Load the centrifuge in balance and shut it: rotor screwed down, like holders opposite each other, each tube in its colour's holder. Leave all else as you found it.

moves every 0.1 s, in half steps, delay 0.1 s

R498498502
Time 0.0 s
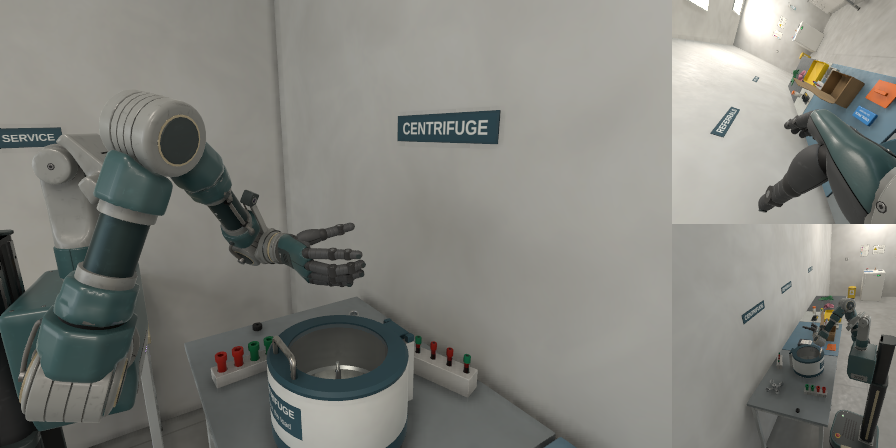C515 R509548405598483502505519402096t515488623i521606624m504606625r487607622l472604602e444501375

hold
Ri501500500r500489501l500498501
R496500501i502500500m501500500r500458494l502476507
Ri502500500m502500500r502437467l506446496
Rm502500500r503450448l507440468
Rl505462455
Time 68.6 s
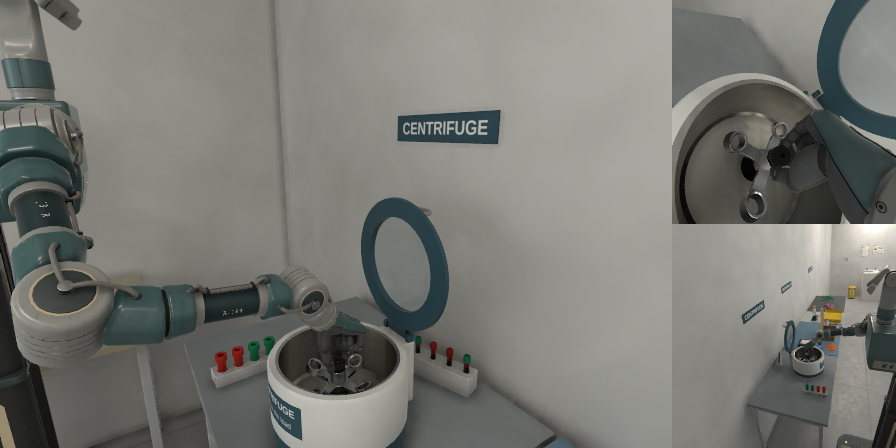C515 R501614418500600500564500577015t515526624i515568625m507545564r490542557l478541552e420552353

Rt492497500i507502500r500499503l501500502
Rt486502500i513498500m500500502
Rt485507500i515493500m500500502r500500502l501499502
Rt490509500i510492500
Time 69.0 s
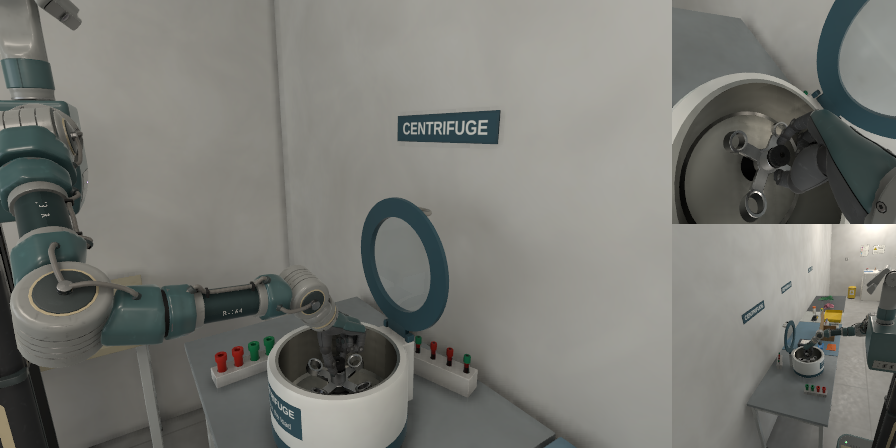C515 R501614418500600500564500577016t502526625i528568625m507545567r490541560l478541554e420552353

Rt499510500i502491499m500500502r500500501
Rt506512499i495489497
Rt510512498i493487496r500500501l500500501
Rt511507499i494490497
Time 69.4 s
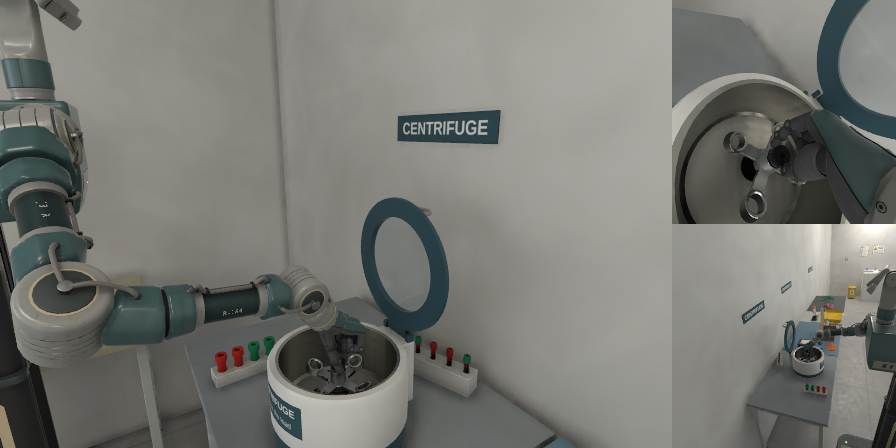C515 R501615418500600500564500577003t500535624i530560625m507545568r490541561l478540555e420552353

Ri494491497
Ri493491497
Rt511507498i493491496m500500501
Rt512508498i493491496
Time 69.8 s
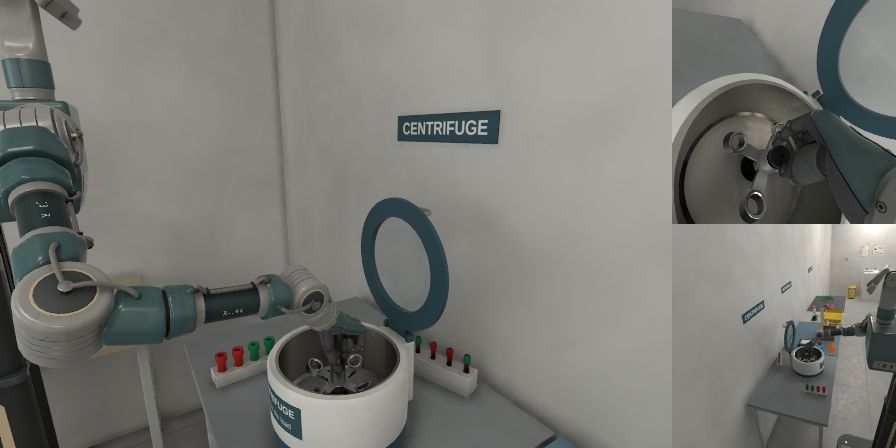C515 R501614419500600500564500577007t503532625i527563625m507545569r490541562l478540556e420552353

Rt513509497i493490496
Rt512510497i493489496
Rt511512496i494488496
Rr500500501
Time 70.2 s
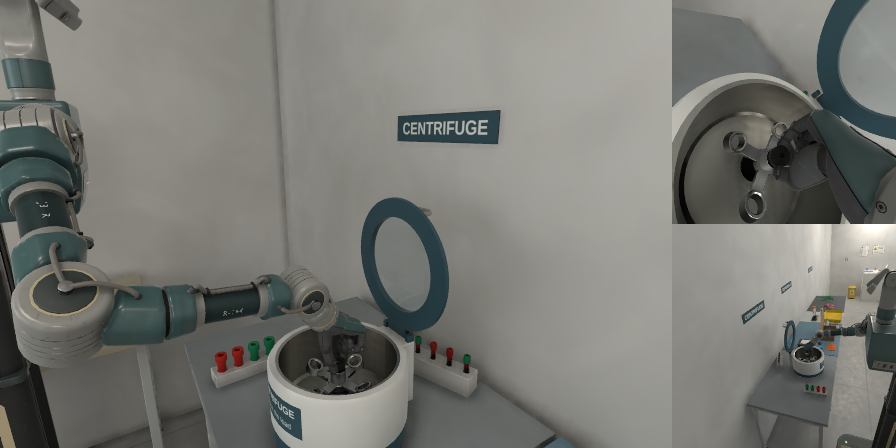C515 R501615418500600500564500577013t512528625i517566625m507545569r490541562l478540556e420552353

Rt503499500i498501500
Rt502496500i499504500
Rt501495500i500504500
Rt495497500i504502500
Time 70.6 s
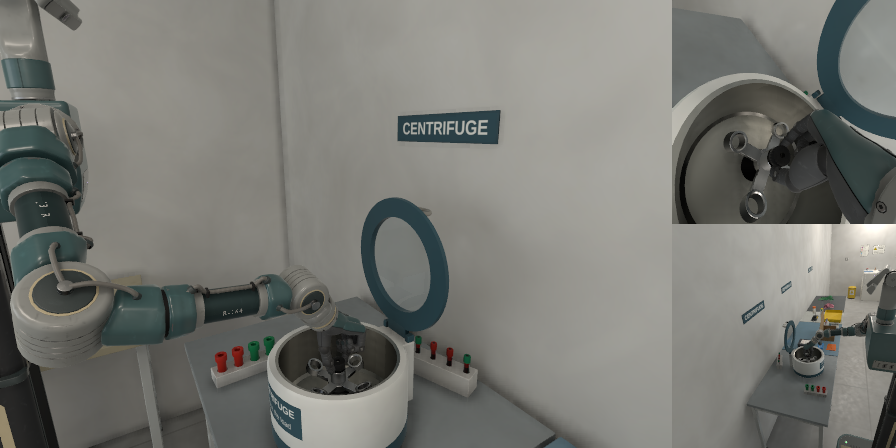C515 R501614418500600500564500577018t515524625i515570625m507545569r490541563l478540556e420552353

Rt489501500i511499500
Rt485506500i515495500
Rt487508500i513493500
Rt494509499i505492499
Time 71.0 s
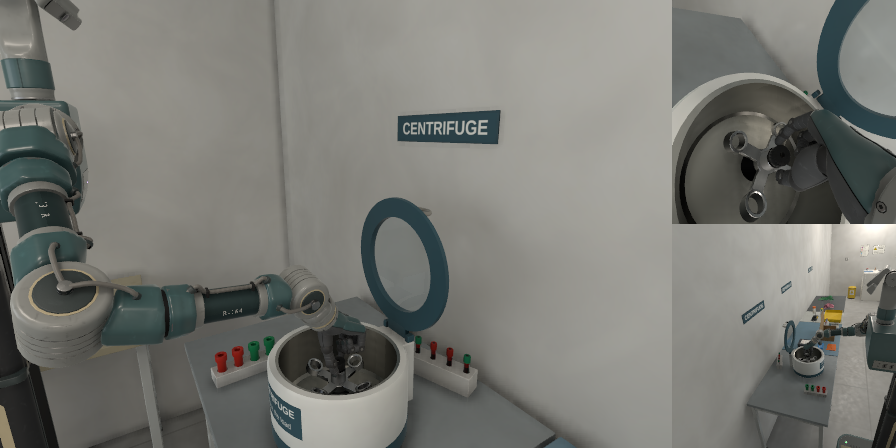C515 R501614418500600500564500577013t499527625i531566625m507545569r490541563l478540556e420552353

Rt503511499i497489498
Rt509513499i493487497
Rt511508500
Rt511507500i494491497
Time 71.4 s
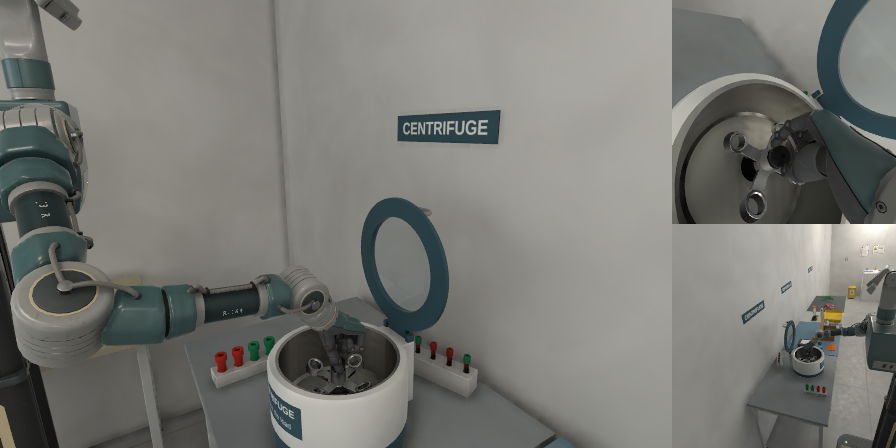C515 R501614419500600500564500577004t501534625i530561625m507545569r490541563l478540556e420552353

Rt511507499
Rt512507498i493491496
Rt513507498i493491496
Rt514508498i492491496
Rt515508497i493490496
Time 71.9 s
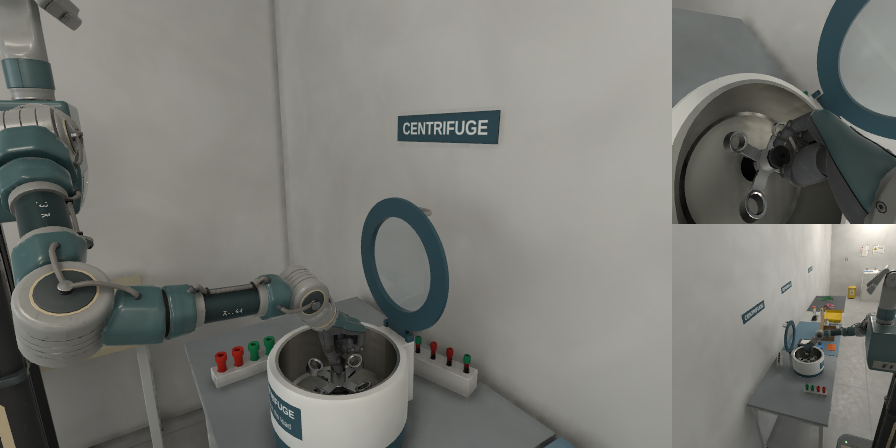C515 R501615419500600500564500577007t502532624i525563625m507545569r490541563l478540556e420552353

Rt515509497i493489496
Rt515510497
Rt509498501i495501500
Rt507496501i497503500
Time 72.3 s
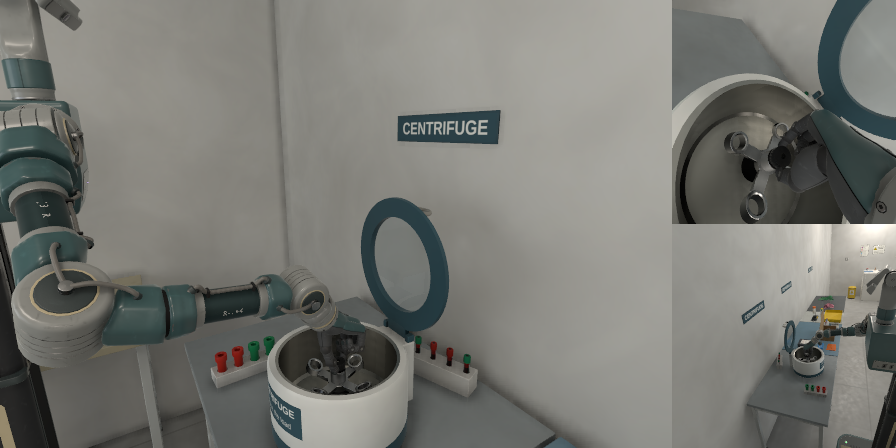C515 R501615419500600500564500577012t508528624i517566625m507545569r490541563l478540556e420552353

Rt506495501i499504500
Rt500496500i503503500
Rt492499500i509500500
Rt486504500i514496500
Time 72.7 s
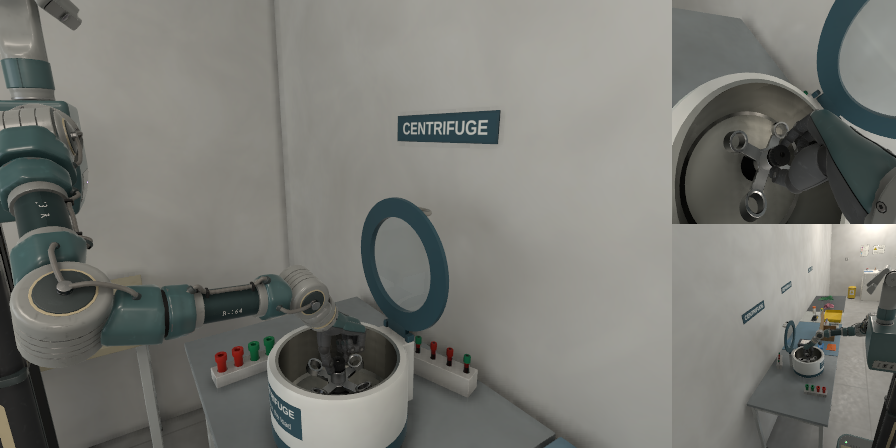C515 R501614418500600500564500577020t514523625i517570625m507545569r490541563l478540556e420552353

Rt485508500i514493500
Rt491509499i508492499
Rt500510499i500491498
Rt507512499i494488497
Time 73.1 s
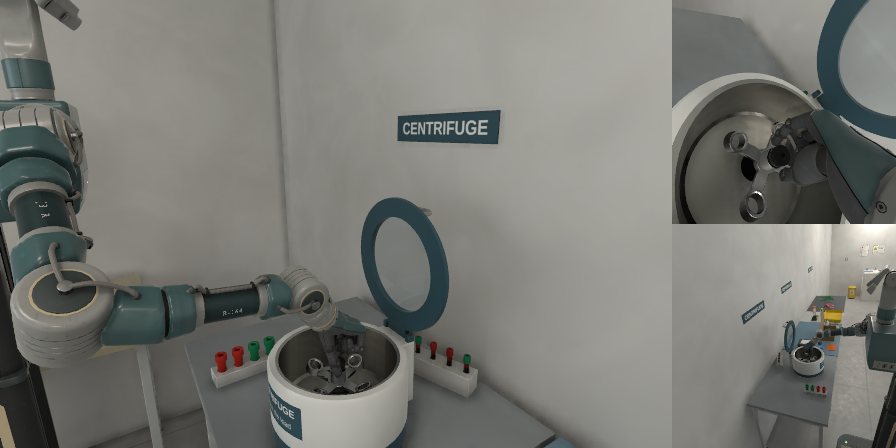C515 R501614418500600500564500577008t498531624i532563625m507545569r490541563l478540556e420552353

Rt510512499i493488497
Rt510507500i494491498
Rt511507499i494491497
Rt512507499i494491497
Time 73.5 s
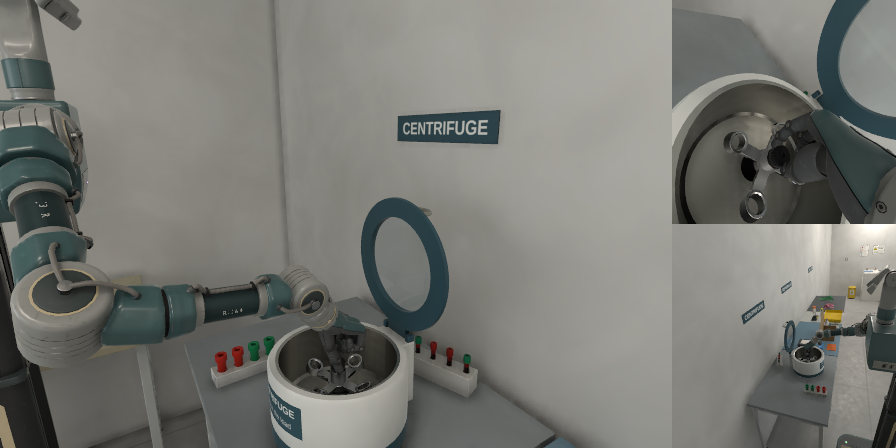C515 R501614419500600500564500577004t501534624i529561625m507545569r490541563l478540556e420552353

Rt513507498i493491496
Rt514507498i492491496
Rt515507498i492491496
Rt516508498i493490496
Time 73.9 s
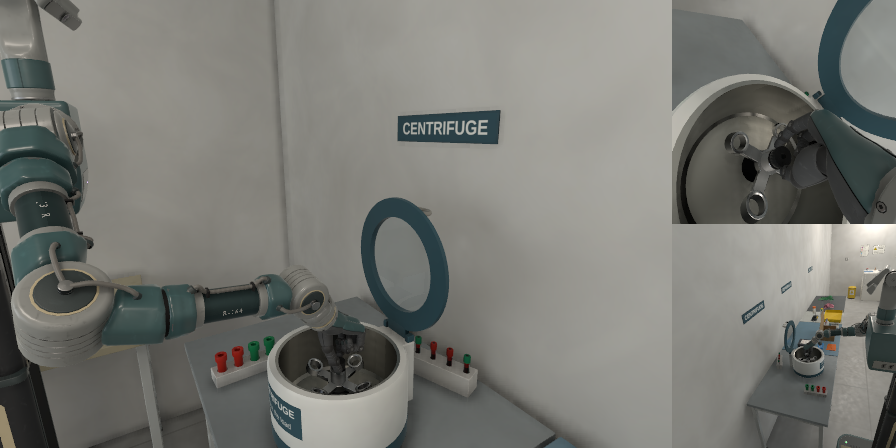C515 R501615419500600500564500577008t503532623i522564625m507545569r490541563l478540556e420552353

Rt515509498i495489497
hold
Rt509506499i499492498
Rt508497500i500500499
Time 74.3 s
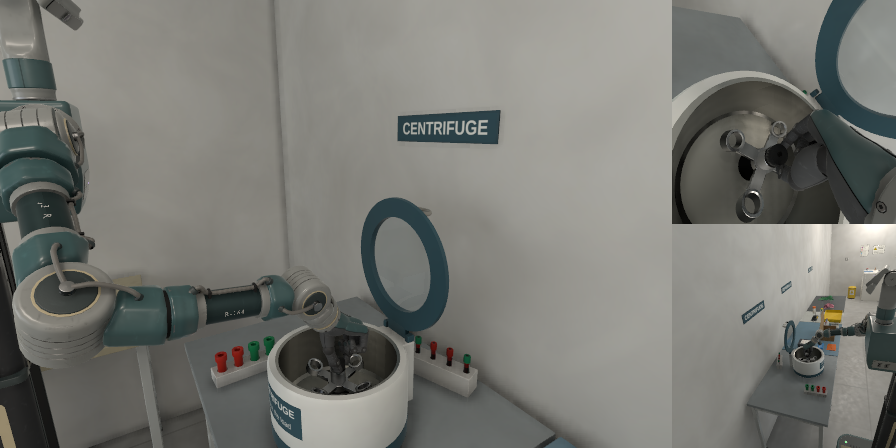C515 R502615418500600500564500577008t507532623i515565625m507545569r490541563l478540556e420552353

Rt508491501i500506500
hold
hold
Rt501498500
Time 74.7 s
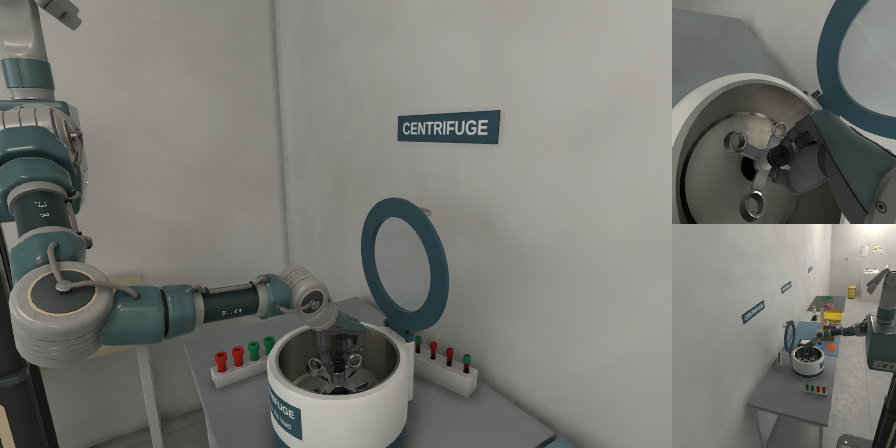C515 R500614418500600500564500577019t515524624i515571625m507545569r490541563l478540556e420552353

hold
Rt500501500
Rt499500500m500499502r500500501
Rt500499500m499499505r500500502l500500502
Rt500499500
